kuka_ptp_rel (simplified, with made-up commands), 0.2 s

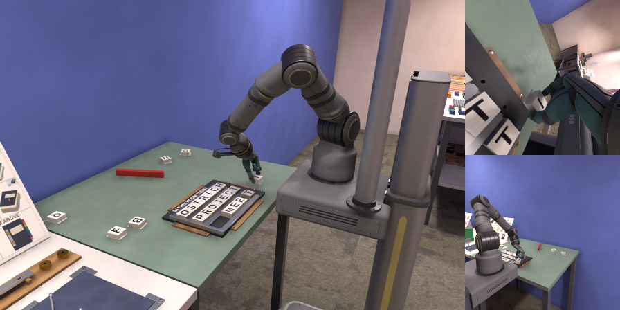R joints -70 41 -52 125 2 58 99, 309 14 56, -34 1 -94, -1 -100 -1, 19, tips 13 17 104, 13 60 105, 6 37 54. Torso joints 555. Base. Camera -138 1114 587, 41 -84 -35, -89 -45 3

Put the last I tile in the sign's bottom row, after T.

PTP_REL {A1 0.04, A2 -0.03, A3 -0.03, A4 0.05, A5 -0.02, A6 -0.06, A7 -0.06}
GRIP(4.1)
SET_thumb({thumb_x 0.0, thumb_y -4.0, thumb_z 1.0})
SET_index({index_x -1.0, index_y 4.1, index_z 1.0})
SET_middle({middle_x 0.0, middle_y 0.6, middle_z -1.5})
SET_base({forward 0.1, left -0.4, turn_left 0.01})
